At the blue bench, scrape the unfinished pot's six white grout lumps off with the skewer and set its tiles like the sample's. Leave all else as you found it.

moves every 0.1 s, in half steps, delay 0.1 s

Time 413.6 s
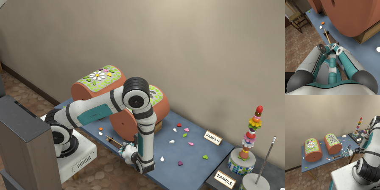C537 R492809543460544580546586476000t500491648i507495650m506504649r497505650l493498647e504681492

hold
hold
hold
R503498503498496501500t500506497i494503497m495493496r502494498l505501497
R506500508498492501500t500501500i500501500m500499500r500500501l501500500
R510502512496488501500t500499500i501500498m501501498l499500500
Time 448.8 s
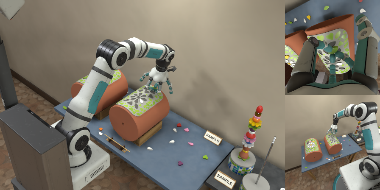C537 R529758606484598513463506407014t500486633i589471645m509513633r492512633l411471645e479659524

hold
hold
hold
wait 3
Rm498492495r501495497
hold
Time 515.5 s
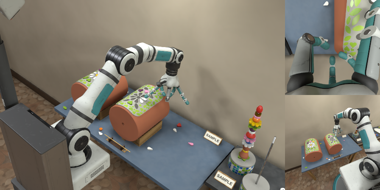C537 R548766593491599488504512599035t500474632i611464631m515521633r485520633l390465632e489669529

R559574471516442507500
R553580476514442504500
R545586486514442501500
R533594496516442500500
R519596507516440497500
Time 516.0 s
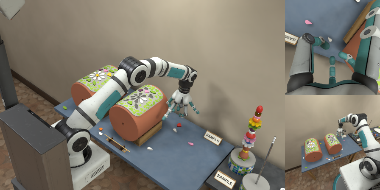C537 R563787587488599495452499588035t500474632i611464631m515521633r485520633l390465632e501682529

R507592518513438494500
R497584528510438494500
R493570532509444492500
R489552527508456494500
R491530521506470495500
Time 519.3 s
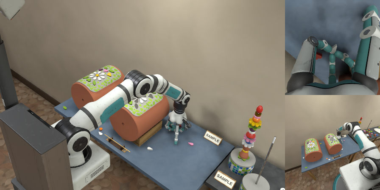C537 R563823594495600501407495536013t500485632i603467637m508511632r491511632l396466637e505701536

R502474490500512503500t500504497i494502504m498495497r503497498
R507452484501524504500t500503499i493502504m499496499r502499499
R509424474501536507500m499496498
R506400469501542507500t500503498
R489384475498534507500i497501502r501498498
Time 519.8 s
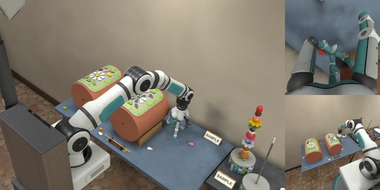C537 R565810590492600503416492554012t500485632i594469643m509510633r492511632l400467640e505694533

R474376485497520505500t500504497i497501501m498497497
R458378496494506502500i497501501m497497497r502497498
R443384503493494501500
R427394512490480498500t500505496i498501501m497496497
R416402518491472495500r503496497
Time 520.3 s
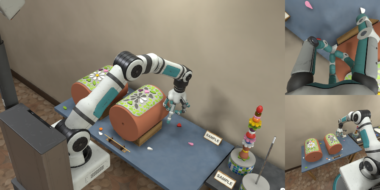C537 R555779588491600500422493562012t500485632i590471644m508510632r492511632l400467640e495672526

R404414526489466493500
R397426526488462492500
R391444531488458492500
R386460535489456491500t500504497m498497497r502497497
R386480535488456489500t500503498i501500500m498497498r502497498
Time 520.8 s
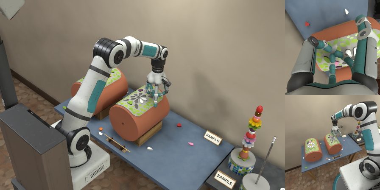C537 R528760595501599488405505532012t500485632i589471645m508510633r492511632l400467640e476658525

R390492534490458488500
R407500529492464491500i501499499
R429502521495472494500
R456502513497484497500
R478500505499492498500
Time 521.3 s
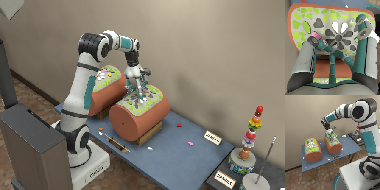C537 R504759603515597483401515499012t500485632i590471645m508510633r492511632l400467640e462653527

hold
hold
R500498497
hold
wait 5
R502502496500492500500
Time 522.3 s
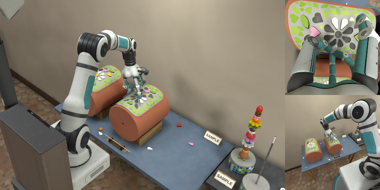C537 R502759604516597483401515497012t500485632i590470644m508510633r492511632l400467640e460653528

R503508495498484501500
R504514492498484501500
R505518491498486501500
R505518491500490503500
R505516493
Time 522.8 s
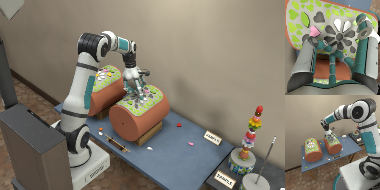C537 R503762603517597484402514486012t500485632i590470644m508510633r492511632l400467640e461654528

R503512495500500500500
R502506496
R499502496
R501500494
R499500496
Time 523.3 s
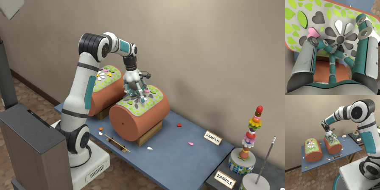C537 R504765602516597484402514484012t500485632i590470644m508510633r492511633l400467640e462654529

R497500497t500504497r502496497
R498500501i500501501
R501498502t500504498m498498499r501497498
R503498500
R504496499t500504497i499500500m497498498r502497497
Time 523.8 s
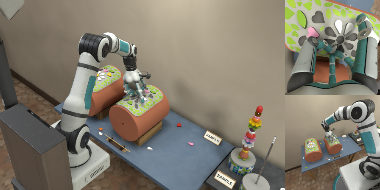C537 R503765602516597484402514484012t500485632i591471645m509510633r492511633l400467640e462655529

R503498497t500504497m497497497r502496497
R500498497t500505496r503495496
hold
Rt500504497r502496497
Rt500503498m498498498r502497497
hold
Rt500502498r501497498
Rt500501499m499499499r501499499
R500496497t500499500m500501500r500501500
hold
Rt500498500m501501500r499501500
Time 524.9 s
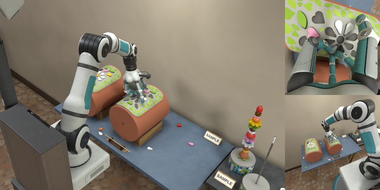C537 R504765602516597484402514484012t500485632i589471645m508510633r491511633l400467640e462654529

Rt500497500i507498497m503504500r498503500l496499497
Ri513496493l494498496
Ri513496492m502503500
Ri513496491l491497493
R499492498i511496491
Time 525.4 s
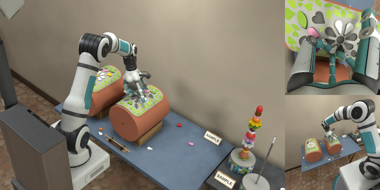C537 R504765602516597484402514484020t500482632i601467639m511514633r489514633l395466636e462654529

R497486500i510497492l493498494
hold
hold
hold
R503496495500500497500t500503501m497497500r502497500
R506494492501500494500t500504501m497496500r503496500
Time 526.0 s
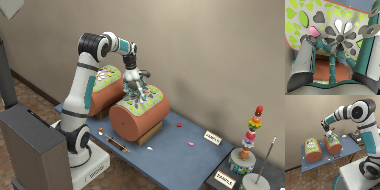C537 R503763602516597484402514484020t500482632i612464630m511515633r489514633l387464629e461654528

Rt500505500m497496500r503496500
R502500496t500505500m497496500r503496500
R502506496t500505500m497496500r503496500
R503510495t500505500m497496500r503496500
R503512495t500505500m496495500r504496500
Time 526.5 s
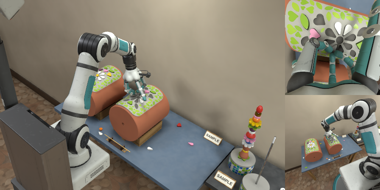C537 R504764602519597484403516484008t500488633i612464630m507510633r493509633l387464629e461654528

R502512493t500505500m496495501r504495501
R503510495t500503500m496497501r504497501
Rt500508494i498500502m494495494r506495494l501500501
Rt500516486i495501504m489489487r511489487l504501504
Rt500520479i494502505m486485481r514485481l507502506
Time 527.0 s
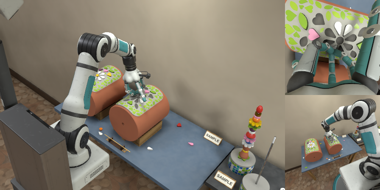C537 R504765602519597484403516484000t500493633i612464630m506505634r494504634l387464629e461654528

Rt500519481r514486483l507502506
R501502494t500510488i500500501m491492489r509492489l503501502
R496496498t500494496i504499497m500505497r500505497l497499497
R483484504t500484501i505498495m507514501r493514502l493498494
R463472515500498503500t500483502i504499496m507514502r493515502
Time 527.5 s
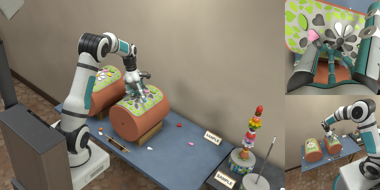C537 R504765602519597484403516484000t500494631i609465633m506504630r493503630l394465635e461654528

R431470527501496504500i503499497r494512503
R404478538502494506500i502499498
R390482543502494506500
R384484542504492507500i504499496m501501500
R381484542504492507500
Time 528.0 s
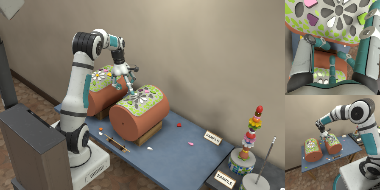C537 R485759610516598486403513481029t500477633i610464632m513518632r487518632l387463629e454653529

R380486540505492506500
R380490538505492506500
R380492538506490508500
R380498535505490509500
R379504533504490507500
